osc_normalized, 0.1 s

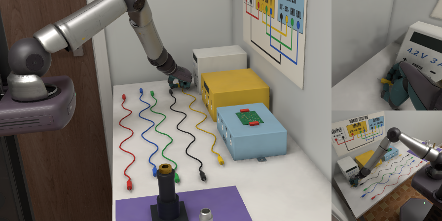R 525 489 -5, -10 41 -91, 97 24 0, 1, tips 18 34 105, 19 58 107, 6 43 71, -10 40 63, -21 40 56. Base. Camera 343 -1234 608, 6 92 -38, 99 -10 -7

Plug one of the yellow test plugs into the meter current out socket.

[-0.004, 0.000, 0.042, 0.023, 0.023, -0.059, 1.00, 0.000, 0.000, 0.000, 0.000, 0.000, 0.000, 0.000, 0.000, 0.000, 0.000, 0.000, -0.009, -0.001, -0.001, -0.006, 0.000, 0.000, 0.000]
